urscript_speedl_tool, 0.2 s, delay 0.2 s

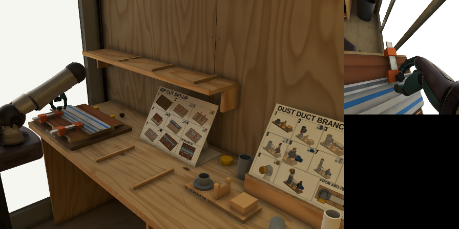R -665 707 1890, 1 100 1, -100 1 -6, 43, tips 15 18 125, 23 76 126, 6 76 126, -10 40 66, -22 39 59. Base. Camera 811, 0 37 93, 100 1 0

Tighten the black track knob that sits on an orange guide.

speedl(in_tool([0.002, 0.005, -0.002, 0.00, 0.02, -0.18]), a=5)
rq_move(148)
set_thumb([0.000, 0.000, 0.000])
set_index([0.000, 0.000, 0.000])
set_middle([0.000, 0.000, 0.000])
set_ring([0.000, 0.000, 0.000])
set_little([0.000, 0.000, 0.000])
set_base([0.000, 0.000, 0.00])
